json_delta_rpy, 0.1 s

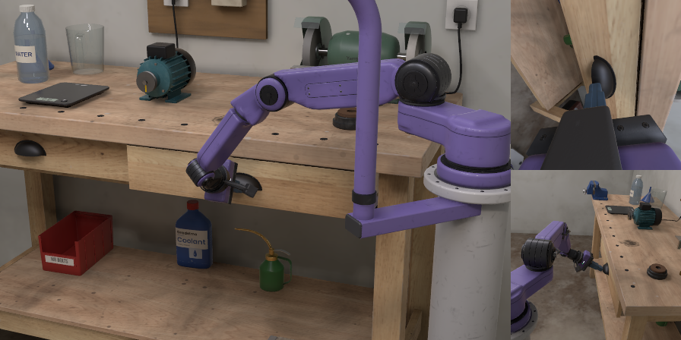R 650 163 767, 62 -62 -47, 33 -33 88, 0. Camera -1015 836 1436, 87 -38 -33, -40 -92 -1

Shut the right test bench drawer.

{"arm": {"position": {"x": 6.8, "y": -6.9, "z": 0.0}, "grip": 0.02}}
